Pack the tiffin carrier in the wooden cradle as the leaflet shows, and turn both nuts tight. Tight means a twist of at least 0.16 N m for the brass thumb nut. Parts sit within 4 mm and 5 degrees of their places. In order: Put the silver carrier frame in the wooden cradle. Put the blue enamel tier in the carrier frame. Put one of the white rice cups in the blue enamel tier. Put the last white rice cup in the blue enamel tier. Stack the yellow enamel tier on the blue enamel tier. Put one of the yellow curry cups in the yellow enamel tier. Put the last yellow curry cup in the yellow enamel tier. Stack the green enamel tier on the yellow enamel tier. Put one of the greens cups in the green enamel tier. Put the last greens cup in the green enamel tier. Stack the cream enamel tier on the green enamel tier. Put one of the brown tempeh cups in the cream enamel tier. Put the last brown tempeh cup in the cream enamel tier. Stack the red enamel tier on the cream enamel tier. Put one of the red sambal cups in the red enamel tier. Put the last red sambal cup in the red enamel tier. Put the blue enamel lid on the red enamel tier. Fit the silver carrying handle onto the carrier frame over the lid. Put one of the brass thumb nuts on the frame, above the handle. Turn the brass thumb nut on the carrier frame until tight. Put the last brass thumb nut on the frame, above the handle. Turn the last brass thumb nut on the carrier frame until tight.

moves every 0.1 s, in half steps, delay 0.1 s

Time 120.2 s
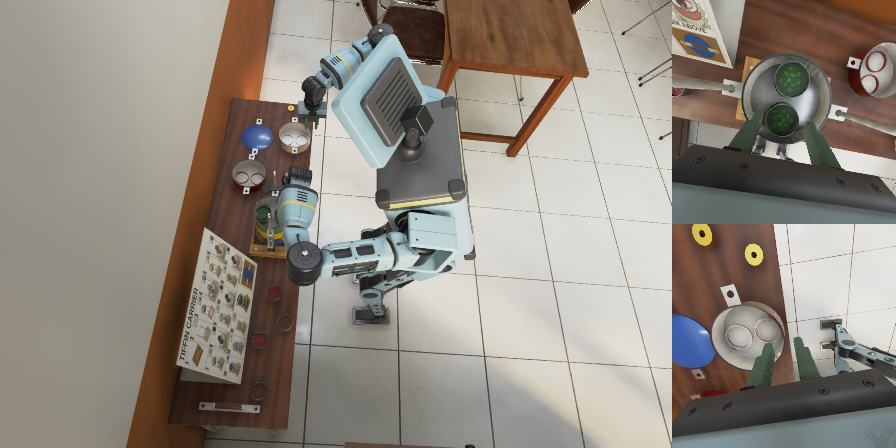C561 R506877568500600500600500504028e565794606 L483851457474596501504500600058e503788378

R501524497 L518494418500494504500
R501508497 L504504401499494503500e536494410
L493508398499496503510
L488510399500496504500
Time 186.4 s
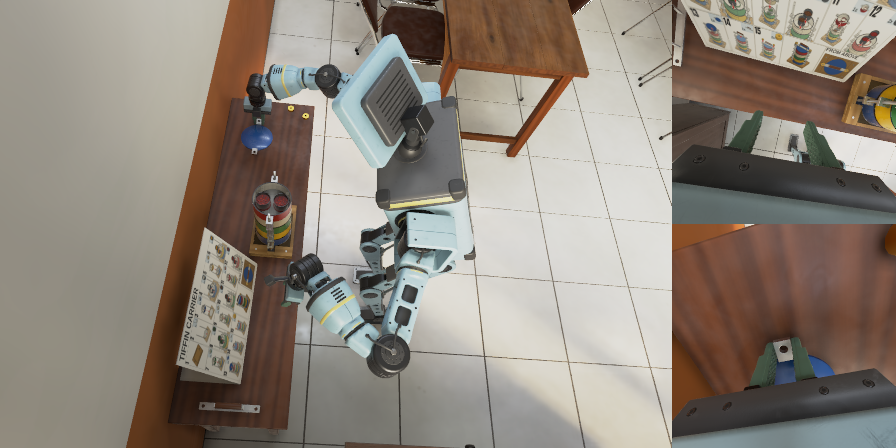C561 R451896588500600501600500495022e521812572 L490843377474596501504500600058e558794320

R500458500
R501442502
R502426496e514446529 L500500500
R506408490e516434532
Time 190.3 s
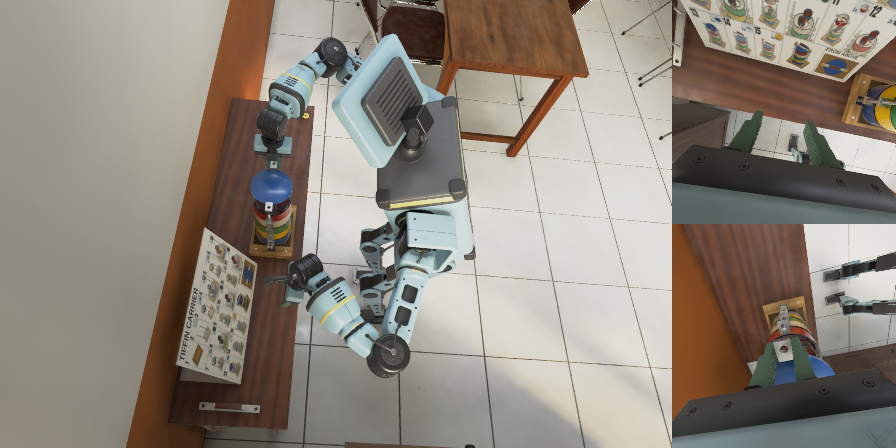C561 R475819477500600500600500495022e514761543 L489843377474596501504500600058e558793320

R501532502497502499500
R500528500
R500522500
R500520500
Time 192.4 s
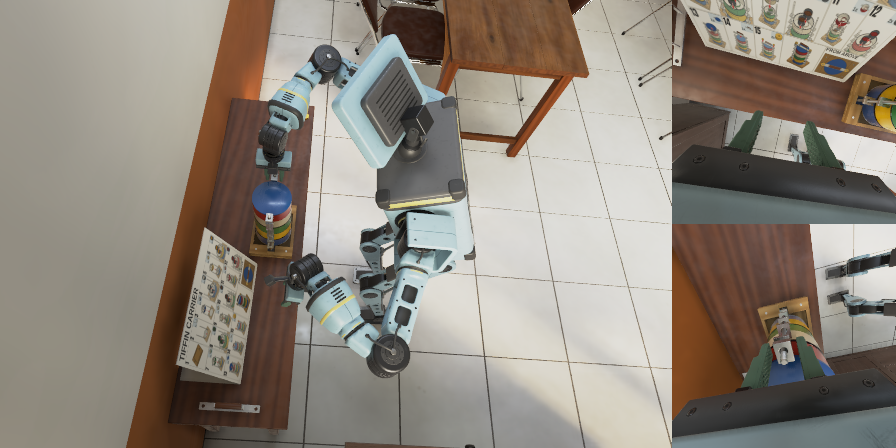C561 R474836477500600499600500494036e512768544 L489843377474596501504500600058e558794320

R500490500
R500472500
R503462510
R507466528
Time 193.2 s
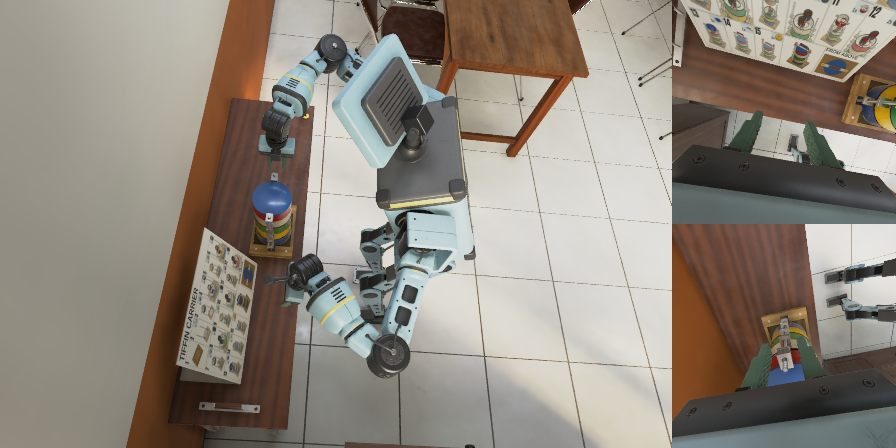C561 R478830491500600499600500494036e518766560 L489843377474596501504500600058e558793320

R520534597500500500510e538518580
R520532597e542518575
R520532597e550518575
R520534597
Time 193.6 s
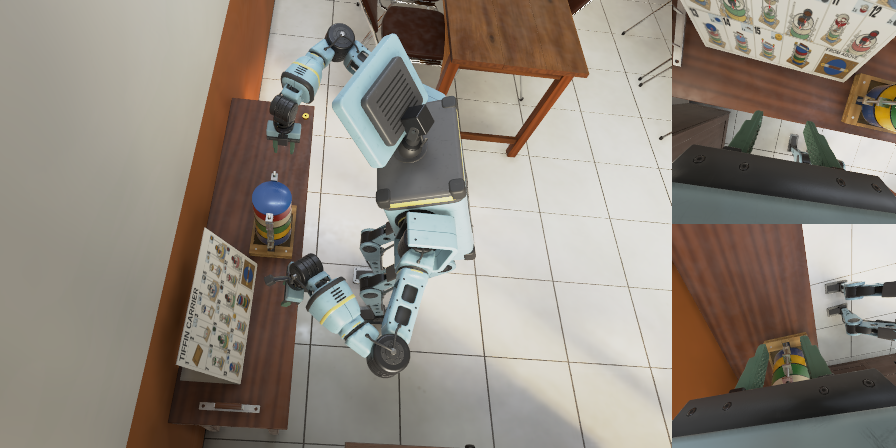C561 R482838512500600498600500494046e527770577 L489843377474596501504500600058e558793320

R519534598502498499500
R519534598
R520534597e560526558
R520532597e562524552
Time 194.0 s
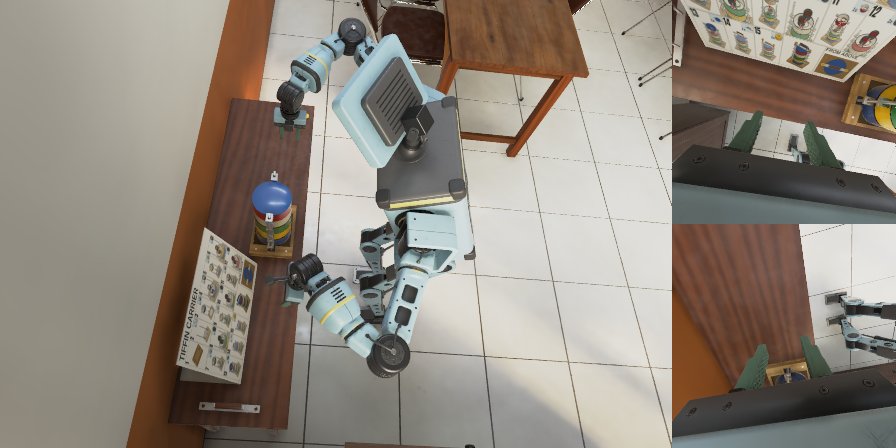C561 R487846536500600499600500495046e540776591 L489843377474596501504500600058e558794320

R520532597e564528549
R520534597e563528542
R520534597e563530538
R518532596e562528532
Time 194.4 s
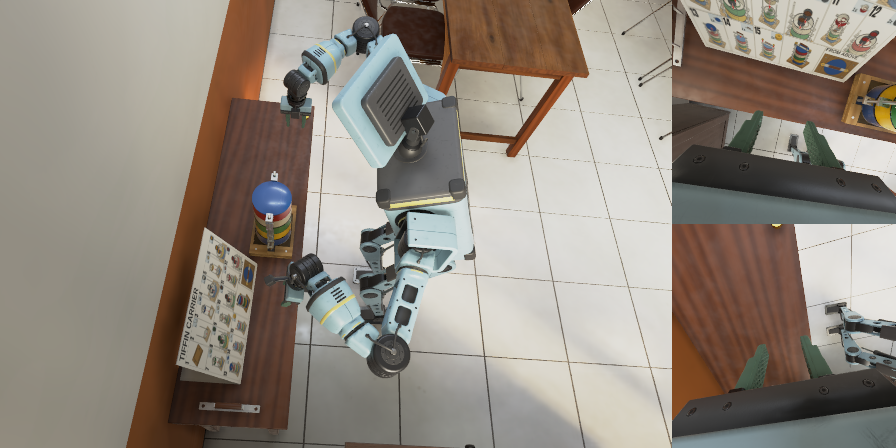C561 R491853555500600499600500495046e554783601 L489843377474596501504500600058e558793320

R518534596e560526528
R518532596
R520532597
R520534597
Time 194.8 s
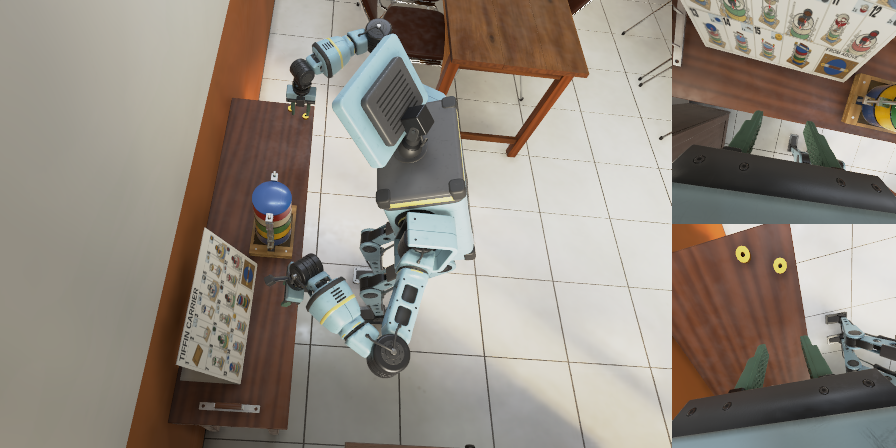C561 R496860577500600500600500495046e566789606 L489843377474596501504500600058e558793320

R517536591
R516540585
R512540567
R507538537
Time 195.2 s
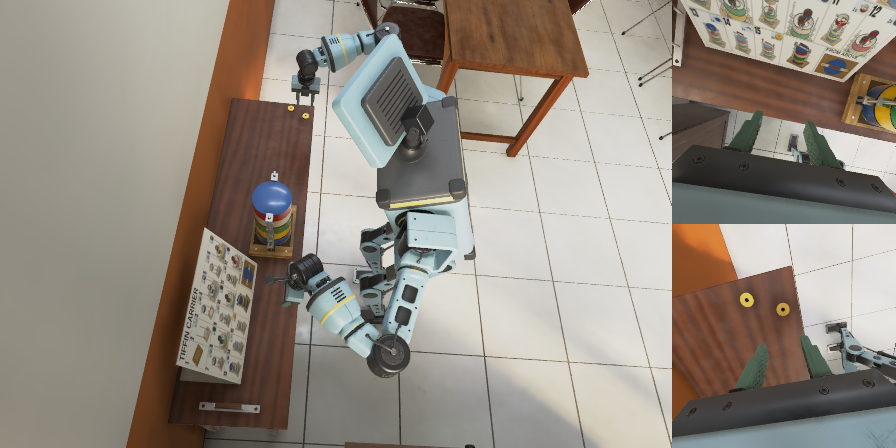C561 R500869596500600500600500495046e573793608 L489843377474596501504500600058e558793320

R502526515
R500512504
hold
hold
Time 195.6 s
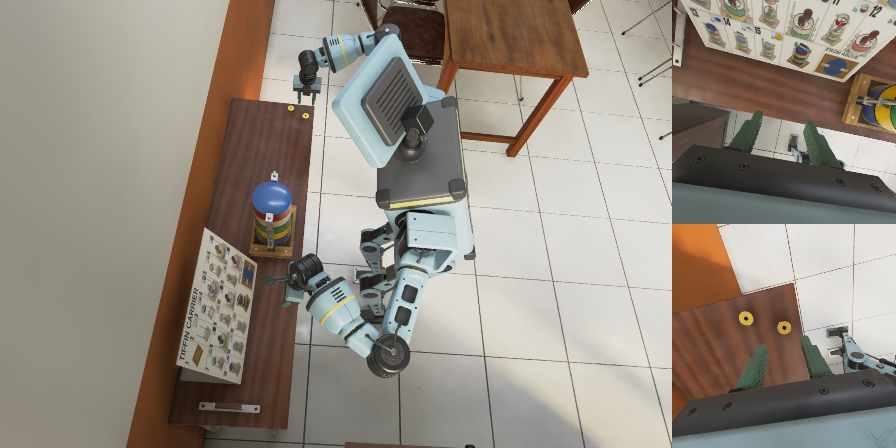C561 R501873599500600500600500495046e573793608 L489843377474596501504500600058e558793320

hold
R501500502 L502500503 B501502500
R506500506 L505500509 B502504500
R509500511 L507500512 B504506500
R509500516 L511500515 B505508500
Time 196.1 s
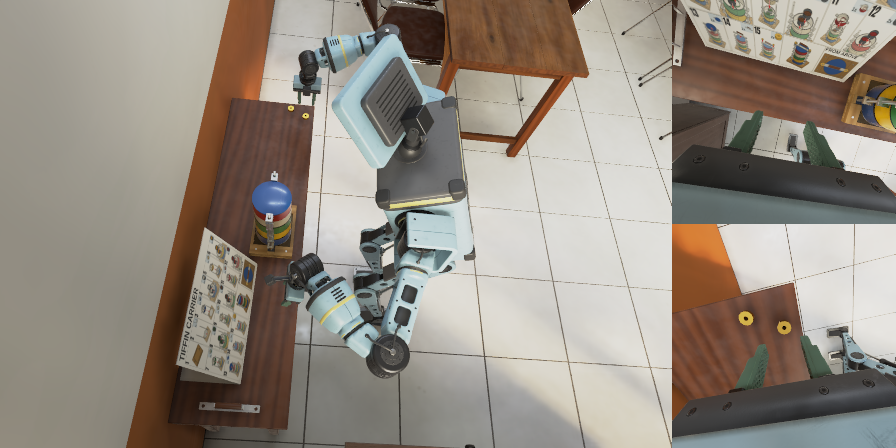C561 R501873599500600500600500495046e573794607 L490843377474596501504500600058e556793319

R512500521 L511500519 B506510500
R515500522 L515502522 B507512500
R516500523 L516502523 B507513500
R516500523 L516500523e489492504 B507513500
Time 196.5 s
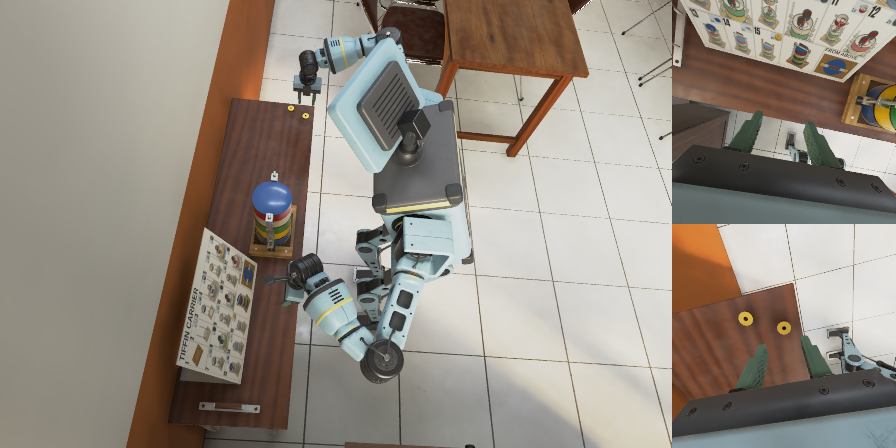C561 R501873599500600500600500495046e574795602 L490843377473596501504500600058e551794315

R516500523500498500500 L516500523 B507512500
R513500523 L515498522 B507510500
R511500519 L511500519 B506509500
R509500516 L509500516 B504507500
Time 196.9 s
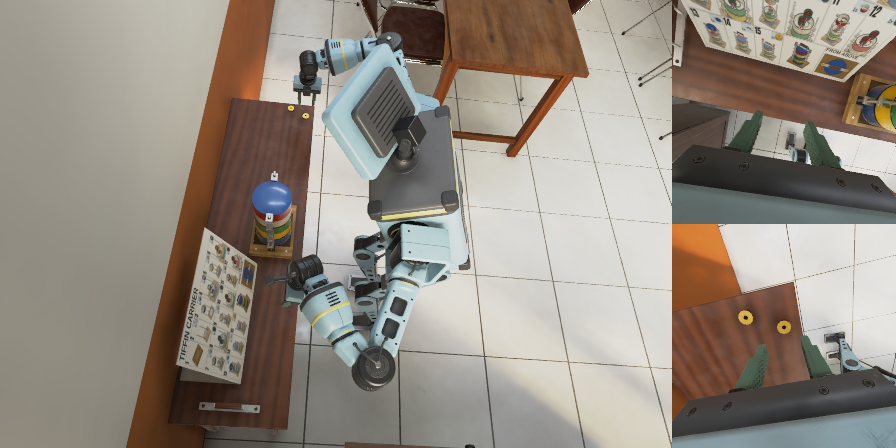C561 R500873599500600500600500496046e574795598 L489843377473596501504500600058e546792311

R508500509 L508500509 B503505500
R505500504
hold
hold
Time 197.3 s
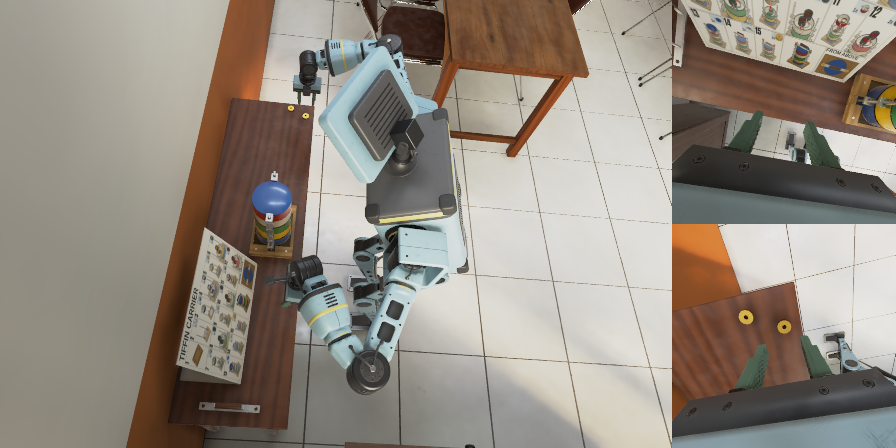C561 R501873599500600500600500496046e574796597 L489843377474596501504500600058e544792310

hold
hold
R500500500500498500500 L500502496500498500540
R500500500500492500500 L498508480499492498540
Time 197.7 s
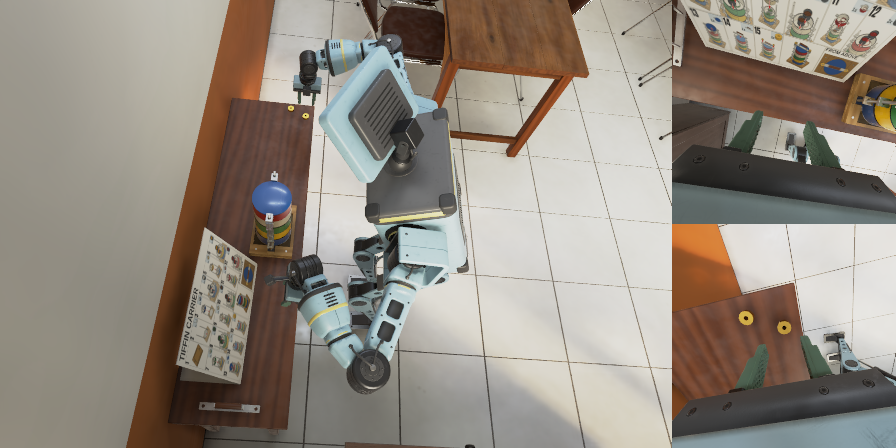C561 R501873599500600500600500497046e574796597 L489843377474596501504500600058e545792310

R500500500500484500500 L499514462501484497540
R499500498500474500500 L498522439500474496533
R499500498500466500500 L496526424502466495500
R499500498500464500500 L496528420502464495500
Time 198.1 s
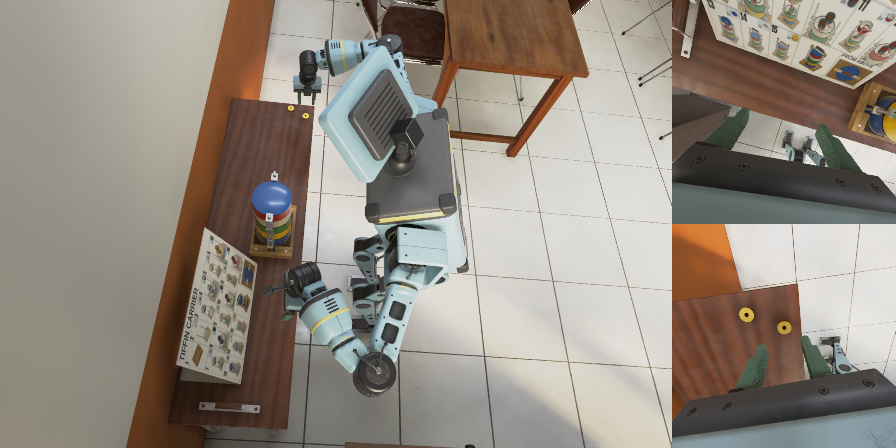C561 R501873599500600500599500515046e574796597 L489847365477597497486500599104e552794308

R498500501500464500500 L496530420502464495500
R498500501500466500500 L491530420502464495500
R500500500500470500500 L485528421502466495500
R500500500500476500500 L479528422502466495500
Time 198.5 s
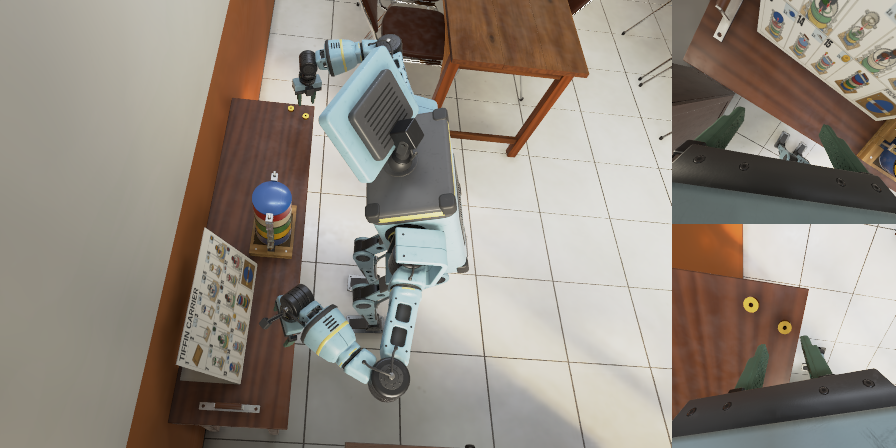C561 R500873599500600500593500537046e574796597 L487853350482598493463499593104e559795306

R500500500500484500500 L474528423502464495500
L469526430502464495500
L467522438502464496500
L463520443502464496500
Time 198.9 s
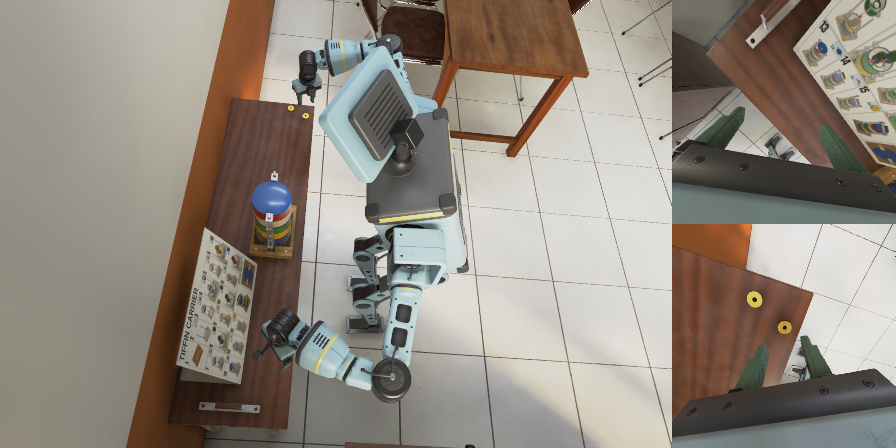C561 R500873599500600500589500546046e574796597 L481859334488599491439500579104e557796306

L457520444504466495500
L452520444504466495500e454500512
L448522445503464498500
L445520444503464498500
